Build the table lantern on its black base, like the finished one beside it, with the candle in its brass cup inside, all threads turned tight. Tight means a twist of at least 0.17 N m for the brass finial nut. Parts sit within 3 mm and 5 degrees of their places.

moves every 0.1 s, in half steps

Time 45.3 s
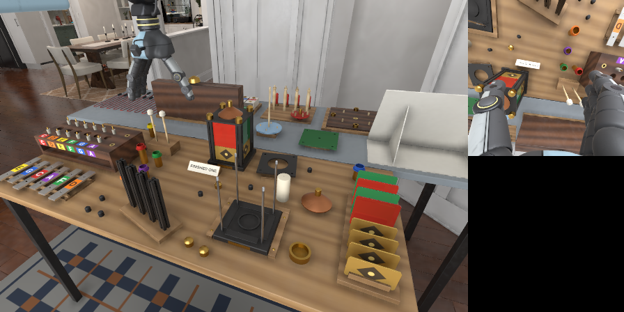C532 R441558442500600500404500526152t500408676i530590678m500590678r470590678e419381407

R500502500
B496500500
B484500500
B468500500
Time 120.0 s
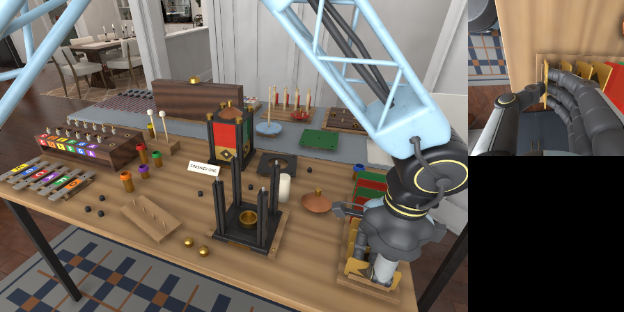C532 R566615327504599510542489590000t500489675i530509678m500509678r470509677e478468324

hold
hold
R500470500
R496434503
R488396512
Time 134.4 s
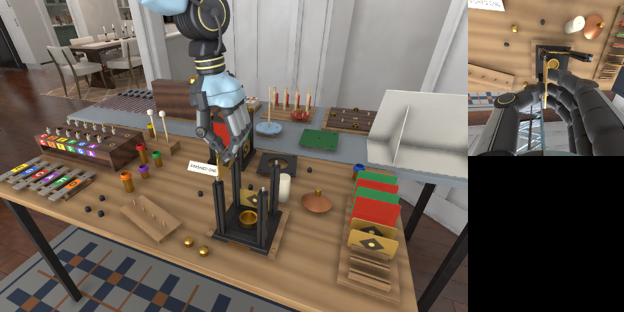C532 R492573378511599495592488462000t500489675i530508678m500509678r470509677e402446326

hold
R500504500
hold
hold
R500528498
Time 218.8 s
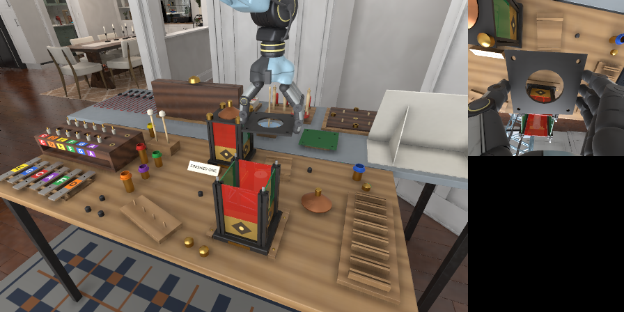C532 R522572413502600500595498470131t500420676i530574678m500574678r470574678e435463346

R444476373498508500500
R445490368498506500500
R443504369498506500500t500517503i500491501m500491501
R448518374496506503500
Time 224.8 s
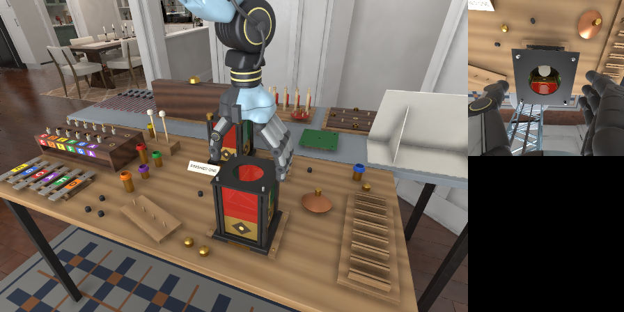C532 R505578372502600501592499461144t500415676i530582678m500582678r470582678e424443320

R499484504500496500500t500508500i500491500m500491500r500492500e489496493
R495476509500492500500t500510500i500490500m500490500r500490500
R490474518500490500500t500509500i500490500m500490500r500490500
R486474526500486500500t500507500i500490500m500489500r500490500
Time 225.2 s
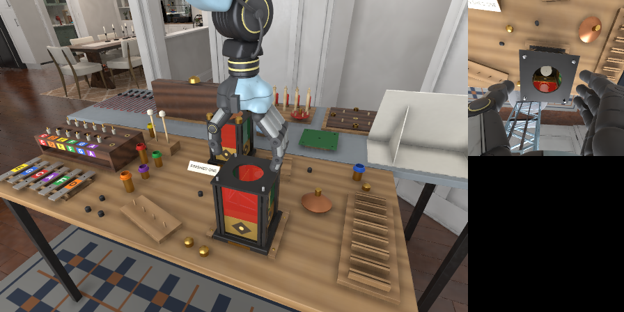C532 R504573374502600501594498466123t500425676i530571678m500571678r470572678e422442319

R481476535500484500500t500506500i500489500m500489500r500489500
R474482544498480500500t500506500i500489500m500489500r500489500
R473488550498478500500t500507500i500489500m500489500r500489500
R471492553500474500500t500508500i500489500m500489500r500489500
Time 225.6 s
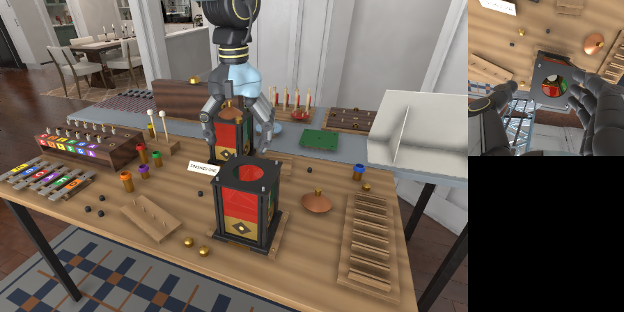C532 R499569383502600500598498480099t500433676i530556678m500556678r470557678e421442319

R471494553500474500500t500509500i500489500m500489500r500489500
R469496553500472500500t500510500i500489500m500489500r500489500
R469500555500472502500t500510500i500489500m500489500r500489500
R471504555500472502500t500510500i500488500m500488500r500488500
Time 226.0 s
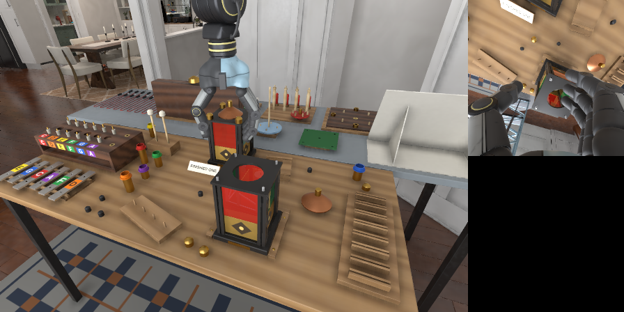C532 R493568394501600500600499500075t500444676i530543678m500543678r470543678e420444322

R471508555500472500500t500510500i500488500m500488500r500488500
R471510553500472500500t500510500i500488500m500488500r500488500
R469510555500472500500t500511500i500495500m500495500r500495500
R473514552500474500500t500512500i500495500m500496500r500495500
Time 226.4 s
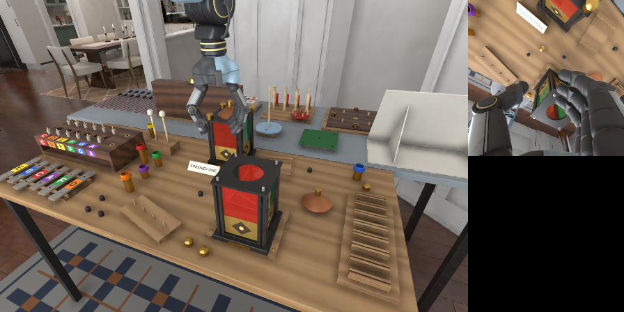C532 R487569405501600500598499519052t500455676i530531678m500531678r470532678e419446327

R471518553502476500500t500512500i500496500m500496500r500496500
R473524548502478500500t500512499
R474530546500478500500t500503499m500498500r500497499
R483544535500484500500t500511497i500493499m500493499r500493498
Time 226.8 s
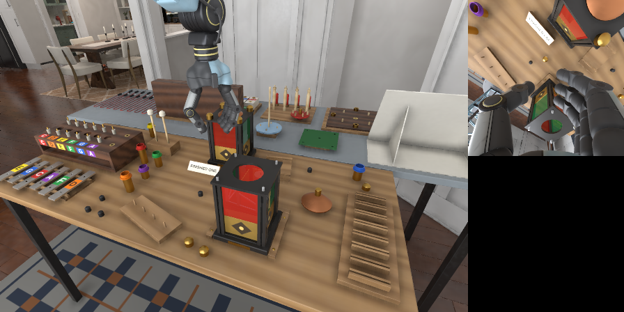C532 R482574414502600500594499534038t500466676i530527678m500527678r470527678e419450332

R489554522500488502500t500502500i500499500m500500501r500499500
R495560507m500500501
R500562500502498500500t500508498i500497499m500497499r500497499
R500564500t500502501i500502501m500502500r500502501
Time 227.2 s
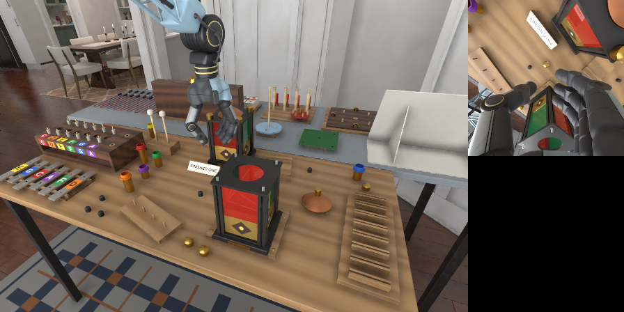C532 R481586416501600500593499538029t500472675i530524677m500524678r470524677e421454338

R500562500m500502500r500502501
R500564500i500503501r500503501
R500564500
R500564498t500499500
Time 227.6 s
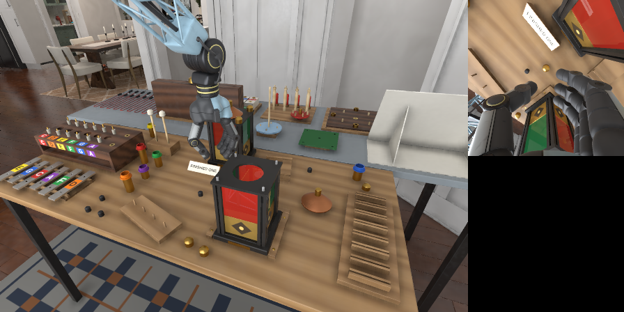C532 R481598416501600500593499538033t500471676i530527678m500527678r470527678e423459344

R502562500
R500560498
R500558500
R498554500e503522524
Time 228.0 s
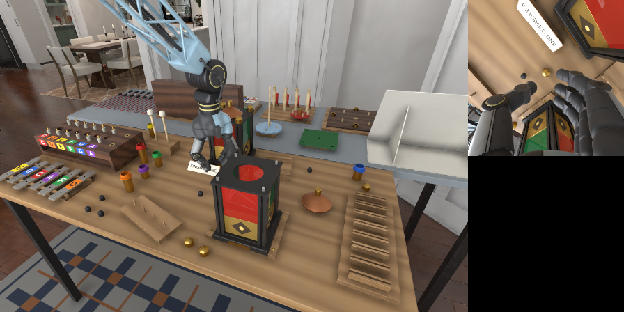C532 R481609416501600500593499538033t500470676i530527678m500527678r470527678e425464349

R500546500e503520520
R500538500e502516516
R500534498
R502526500
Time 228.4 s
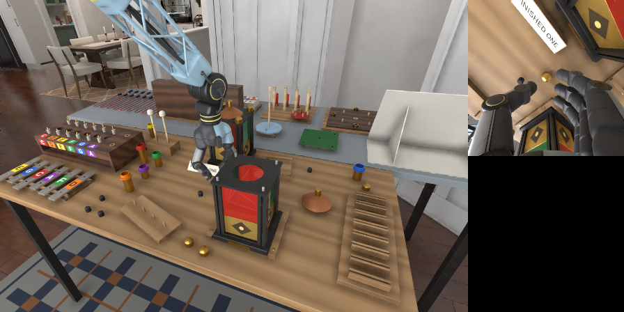C532 R481618416501600500593499538033t500470676i530527678m500527678r470527678e426468353

R502522500
R500512500
hold
hold
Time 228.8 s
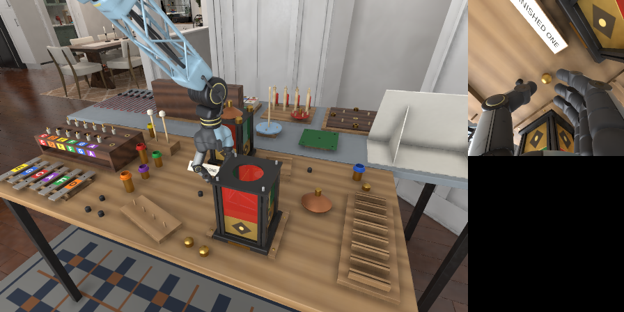C532 R481620416501600501593499538033t500470676i530527678m500527678r470527678e426469354

hold
hold
R503520504500516500500
R503538506500530500500
R501552504500526500500
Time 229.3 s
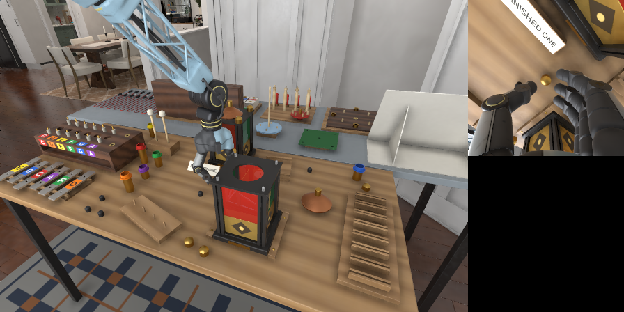C532 R481623417501600500596499529033t500470676i530527678m500527678r470527678e426472356

R500546502500512500500
R500528500
hold
hold
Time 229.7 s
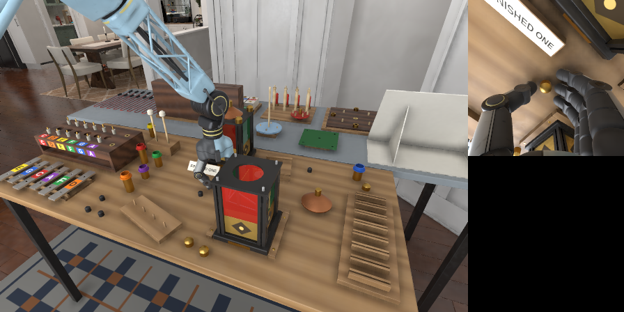C532 R481628417501600500597499523033t500470676i530527678m500527678r470527678e427475359

Rt500501500i500497500m500498500r500498500
Rt500505500i500494500m500495500r500494500
Rt500508500m500492500
Rt500510500i500494500m500495500r500494500
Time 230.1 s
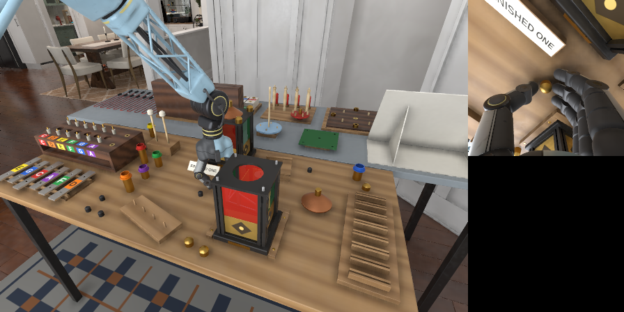C532 R481628417501600500597499523024t500475676i530522678m500522678r470522678e427475359

R502504498t500505500i500494500m500495500r500494500
Rt500504499i500497499m500497499r500497499
Rt500514494i500493497m500491497r500493497
Rt500524489i500489495m500486494r500489495
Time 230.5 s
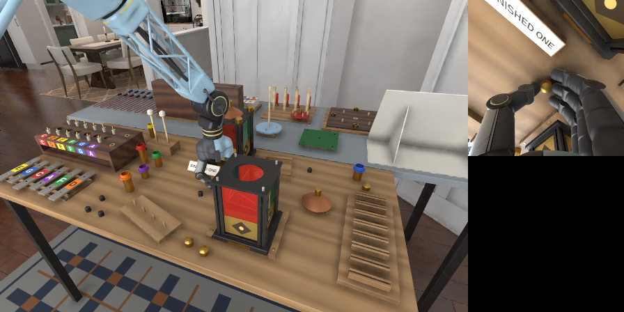C532 R481628417501600500597499523019t500479675i530515677m500521678r470515676e427475359

Rt500526488i500489496m500484494r500489496
Rt500524489i500491497m500479493r500491497
Rt500519491m500475491
Rt500516493m500475492
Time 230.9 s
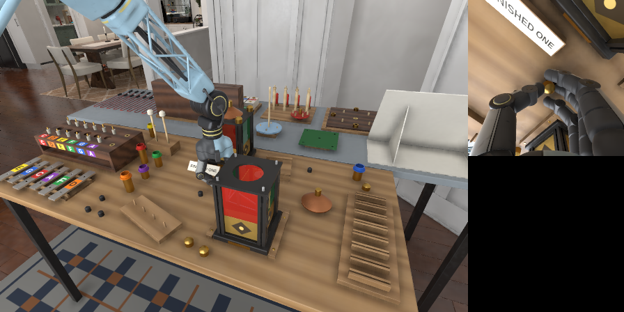C532 R481628417501600500597499523017t500486672i530505673m500527679r470505673e426475359

Rt500513495i500500501m500477493r500500501
Rt500511496i500501501m500478493r500502501
R500488500t500509497i500503501m500479494r500503501
R500456500t500507498i500503501m500480494r500503501
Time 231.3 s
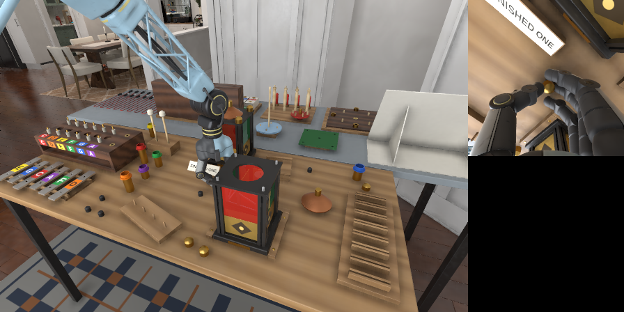C532 R481627417501600500597499523018t500485673i530506674m500526680r470507674e426474359

R500416500t500506498m500479494r500502501
R500380500t500506498i500502501m500480494r500502501
R498368500500484500500t500505498i500502501m500481494r500502501
R500374500498456500500t500505499i500502501m500483495r500502501
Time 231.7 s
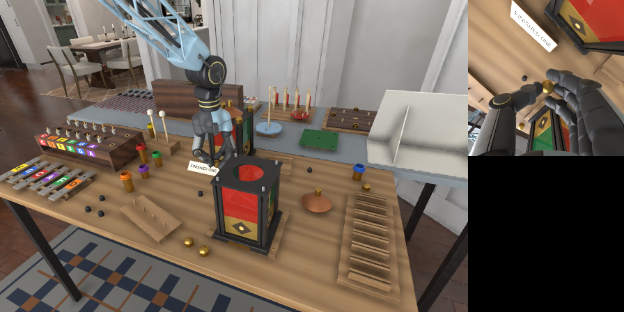C532 R481607417502600501596498526018t500483674i530508675m500525680r470509675e422463349

R500394500498428500500t500505499i500502501r500502501
R502414500498408500500t500505499i500502501m500483494r500502501
R502428500500400500500t500505498m500486495
R500436500500396500500t500505499i500502501r500502501e522468453
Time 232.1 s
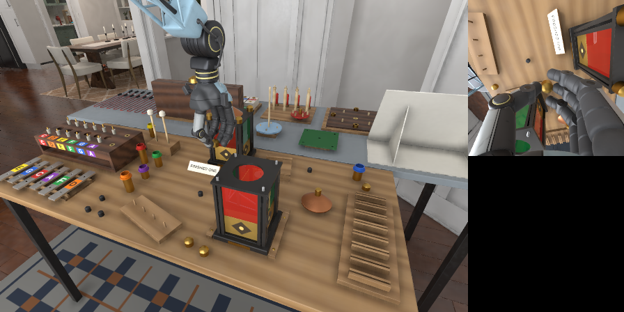C532 R481586417501600501559498580019t500480676i530511676m500523679r470511676e426454337

R500442498500396500500t500504499i500502501m500488496r500502501
R501446496498398500500
R508450489498402500500t500504498i500502500r500502500
R513460478498406500500m500490497r500502500
